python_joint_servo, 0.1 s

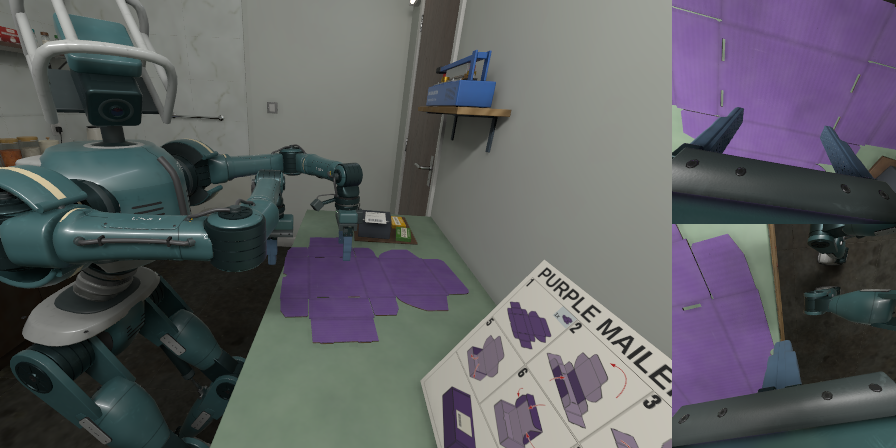R joints 89 -8 -87 95 -91 92 0, 308 129 77, -1 1 -100, -97 -23 0, 0. L joints 93 44 -89 95 -88 92 63, 492 213 93, 1 0 -100, -22 98 0, 100. Torso joints 320. Base. Camera 549 -580 469, -10 93 -36, 99 12 5
right.servo_j([1.553, -0.132, -1.525, 1.660, -1.580, 1.613, -0.008])
right.gripper.move(0.000)
left.servo_j([1.621, 0.775, -1.561, 1.659, -1.538, 1.608, 1.102])
left.gripper.move(0.100)
torso.move(0.320)
base.move(0.000, 0.000, 0.000)

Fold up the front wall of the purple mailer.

right.servo_j([1.536, -0.126, -1.543, 1.658, -1.598, 1.595, -0.017])
left.servo_j([1.601, 0.776, -1.570, 1.659, -1.554, 1.587, 1.101])
